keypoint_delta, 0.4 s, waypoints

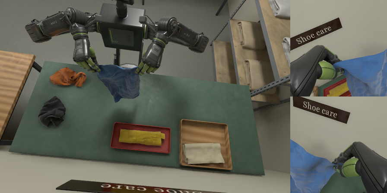R -174 569 327, 38 84 -39, -11 -38 -92, 0, tips 16 42 124, 24 49 125, 6 45 124, -10 43 56, -22 42 51. L 18 547 311, -41 85 -33, 17 43 89, 0, tips 16 -41 125, 25 -51 126, 6 -45 124, -10 -43 56, -22 -42 51. Base. Camera 1005, 8 94 33, 100 -8 0

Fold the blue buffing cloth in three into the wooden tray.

R509480499480505494481504495t505539476i493481490m498484489r500500500l501500500 L500500504504498491507498491t505458476i494520490m497518488r500500500l501501501 B500500500
